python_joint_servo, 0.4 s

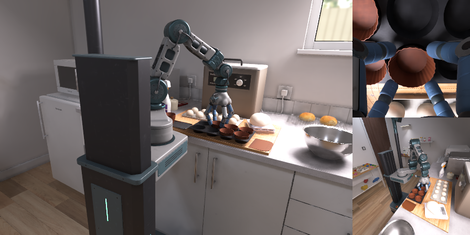R joints -36 81 15 116 0 49 -86, 436 -145 913, 0 0 -100, 75 66 0, 65, tips 0 -41 158, 42 0 157, 0 43 157, -42 0 157. Torso joints 582. Base. Camera -632 -446 1281, 85 43 -31, 46 -89 2
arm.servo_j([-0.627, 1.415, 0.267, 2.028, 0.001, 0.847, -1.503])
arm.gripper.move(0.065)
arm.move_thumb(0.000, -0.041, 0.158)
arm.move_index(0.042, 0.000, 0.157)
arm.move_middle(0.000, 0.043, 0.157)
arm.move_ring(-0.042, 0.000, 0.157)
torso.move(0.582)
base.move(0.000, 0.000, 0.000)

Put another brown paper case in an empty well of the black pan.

arm.servo_j([-0.628, 1.411, 0.224, 2.019, 0.001, 0.899, -1.500])
arm.gripper.move(0.070)
arm.move_thumb(0.000, -0.044, 0.158)
arm.move_index(0.045, 0.000, 0.157)
arm.move_middle(0.000, 0.046, 0.158)
arm.move_ring(-0.046, 0.000, 0.157)
